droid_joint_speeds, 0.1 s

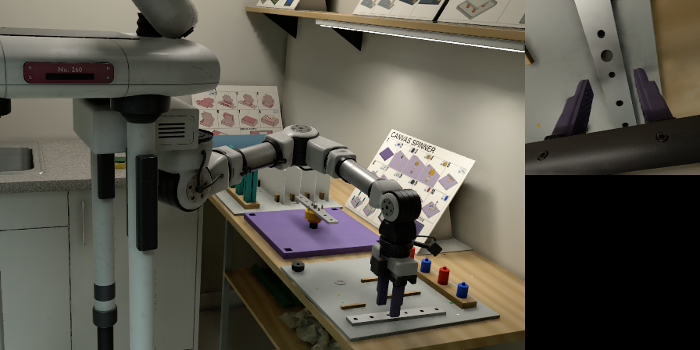R joints -22 97 95 112 86 82 -82, 620 -258 40, 0 0 -100, -14 -99 0, 45. Torso joints 687. Base. Camera -192 -1187 644, 45 85 -27, 89 -45 6

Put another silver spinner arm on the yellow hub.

[0.02, -0.05, 0.08, -0.01, 0.08, -0.06, -0.02, 0.59, 0.000, 0.000, 0.000, 0.00]
